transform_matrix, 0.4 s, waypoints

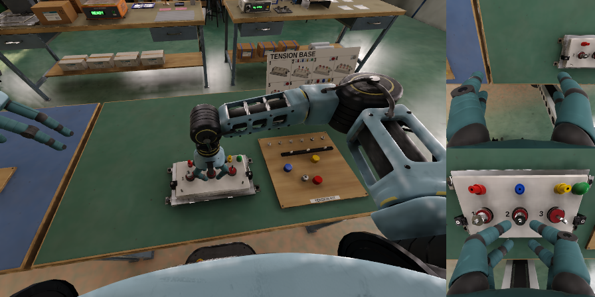R 370 -2 97, 0 0 -100, 1 -100 0, 27, tips 19 -22 131, 19 22 131, -19 20 131, -19 -20 130. L 378 362 310, 0 0 -100, 0 -100 0, 112, tips 19 66 131, 19 -66 131, -19 -66 131, -19 66 131. Base. Camera 126 -8 570, 57 -8 -82, -13 -99 0
right matrix: 1.000 0.008 0.000 0.370 0.008 -1.000 -0.001 -0.002 0.000 0.001 -1.000 0.097; gripper: 0.027; thumb: 0.019 -0.022 0.131; index: 0.019 0.022 0.131; middle: -0.019 0.020 0.131; ring: -0.019 -0.020 0.130
left matrix: 1.000 0.000 -0.002 0.378 0.000 -1.000 0.000 0.362 -0.002 0.000 -1.000 0.310; gripper: 0.112; thumb: 0.019 0.066 0.131; index: 0.019 -0.066 0.131; middle: -0.019 -0.066 0.131; ring: -0.019 0.066 0.131
base: 0.000 0.000 0.000

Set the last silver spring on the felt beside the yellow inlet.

right matrix: 0.982 -0.189 -0.003 0.360 -0.189 -0.982 0.000 -0.072 -0.003 0.001 -1.000 0.137; thumb: 0.019 -0.021 0.131; middle: -0.019 0.022 0.131; ring: -0.019 -0.022 0.131
left matrix: 1.000 0.000 -0.001 0.378 0.000 -1.000 0.001 0.362 -0.001 -0.001 -1.000 0.310
